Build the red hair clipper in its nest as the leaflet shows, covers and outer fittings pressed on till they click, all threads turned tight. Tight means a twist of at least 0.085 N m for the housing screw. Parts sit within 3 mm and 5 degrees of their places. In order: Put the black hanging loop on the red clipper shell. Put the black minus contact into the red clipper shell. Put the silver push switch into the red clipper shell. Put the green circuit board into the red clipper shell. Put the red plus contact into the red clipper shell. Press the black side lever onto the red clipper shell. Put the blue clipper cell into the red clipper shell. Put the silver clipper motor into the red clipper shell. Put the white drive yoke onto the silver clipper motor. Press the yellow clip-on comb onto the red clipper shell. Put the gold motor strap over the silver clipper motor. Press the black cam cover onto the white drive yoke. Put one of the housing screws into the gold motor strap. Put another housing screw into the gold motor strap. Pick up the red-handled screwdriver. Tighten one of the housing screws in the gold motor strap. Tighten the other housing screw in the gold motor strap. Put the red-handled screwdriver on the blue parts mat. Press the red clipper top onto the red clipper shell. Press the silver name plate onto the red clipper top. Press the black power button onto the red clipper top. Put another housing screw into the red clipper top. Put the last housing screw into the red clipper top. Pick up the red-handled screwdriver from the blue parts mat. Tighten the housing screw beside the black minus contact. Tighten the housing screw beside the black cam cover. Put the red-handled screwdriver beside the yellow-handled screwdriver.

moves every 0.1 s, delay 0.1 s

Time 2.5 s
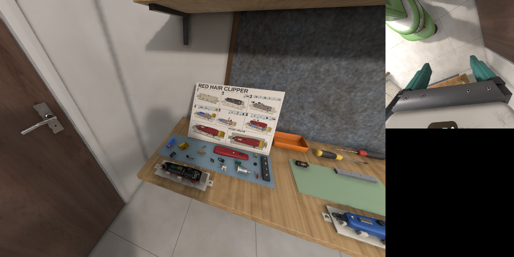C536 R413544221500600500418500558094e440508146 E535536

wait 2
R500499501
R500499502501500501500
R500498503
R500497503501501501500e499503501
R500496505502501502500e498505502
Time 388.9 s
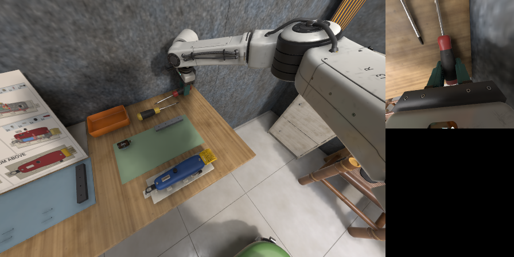C554 R490610386492599513453485587030e558534323 E472554

R500505501
hold
hold
hold
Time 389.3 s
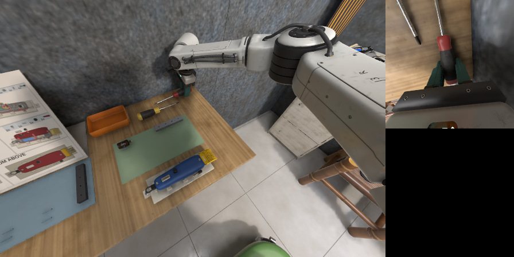C554 R490612387492599513453484587030e557535323 E472554

R500500500500500499510
R500500500500500499505
hold
hold
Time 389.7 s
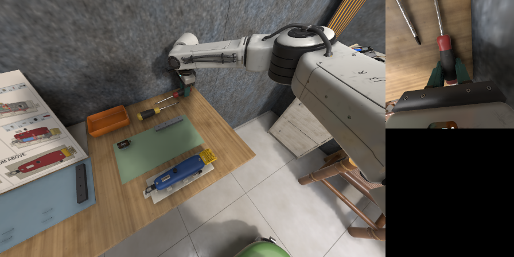C554 R490612387492599513453485587030e557535323 E472554

hold
hold
hold
hold
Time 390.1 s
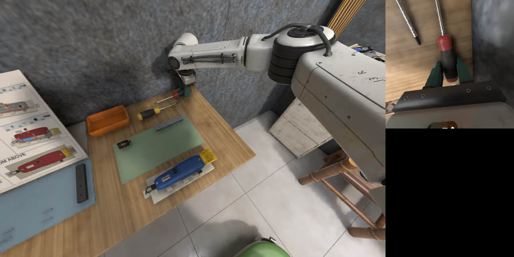C554 R490612387493599513452485587035e557535323 E472554

R501498499500500500507
R501492498e505492499
R503470495e510479501
R505450489
R510450479497500499500e521466499
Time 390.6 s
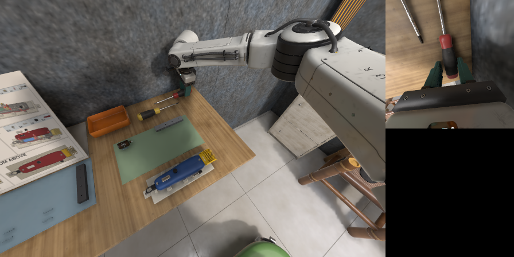C554 R491607386493599513452485587042e559531323 E472554

R514461470494500497500
R517470462493500496500
R518475458492500496500
R515481465493500496500e517482495
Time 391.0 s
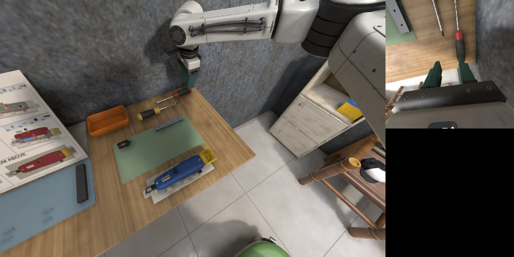C554 R496589374496600508452491587042e569519322 E472554

R511488475495500497500e509486497
R506494486
R502498495498500500500
hold
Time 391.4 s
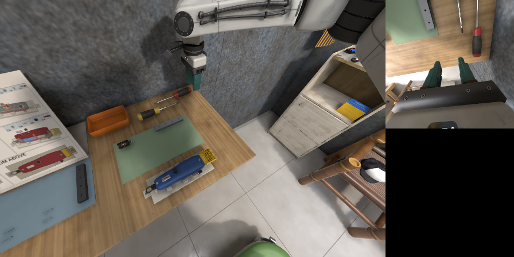C554 R501584363500600501452499588042e575513320 E472554

hold
R500499500
hold
hold
